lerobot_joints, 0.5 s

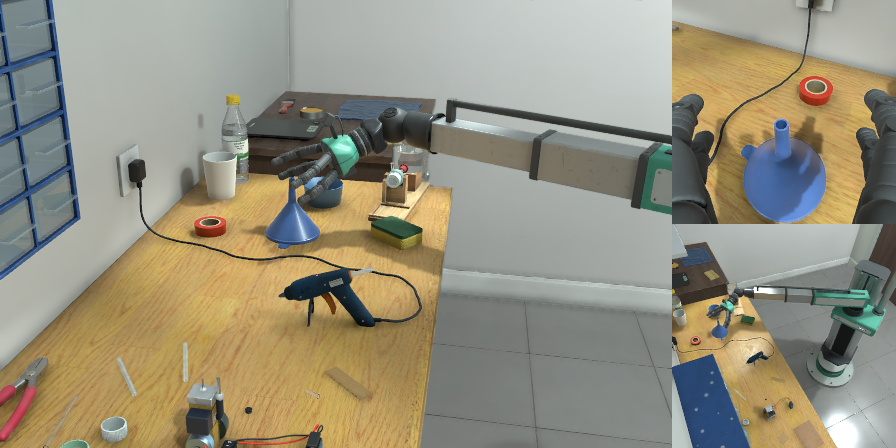R joints 57 168 198 62 -58 16, 732 -722 121, 92 -4 -39, -5 -100 0, 126, tips 18 -74 147, 18 74 146, -18 74 146, -18 -74 146. Torso joints 648. Camera 1182 676 644, -34 -86 -39, -93 36 1
{"j1.pos": 57.4, "j2.pos": 167.5, "j3.pos": 197.6, "j4.pos": 62.4, "j5.pos": -57.9, "j6.pos": 15.6, "grip.pos": 100, "thumb_x.pos": 18.0, "thumb_y.pos": -74.5, "thumb_z.pos": 146.7, "index_x.pos": 18.4, "index_y.pos": 74.1, "index_z.pos": 146.4, "middle_x.pos": -18.4, "middle_y.pos": 74.4, "middle_z.pos": 146.1, "ring_x.pos": -18.4, "ring_y.pos": -74.2, "ring_z.pos": 146.3, "t1.pos": 647.5}

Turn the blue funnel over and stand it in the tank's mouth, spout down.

{"j1.pos": 57.4, "j2.pos": 167.1, "j3.pos": 197.1, "j4.pos": 63.5, "j5.pos": -57.7, "j6.pos": 15.1, "grip.pos": 100, "thumb_x.pos": 18.0, "thumb_y.pos": -74.5, "thumb_z.pos": 146.7, "index_x.pos": 18.4, "index_y.pos": 74.2, "index_z.pos": 146.2, "middle_x.pos": -18.4, "middle_y.pos": 74.4, "middle_z.pos": 146.1, "ring_x.pos": -18.4, "ring_y.pos": -74.1, "ring_z.pos": 146.2, "t1.pos": 599.2}
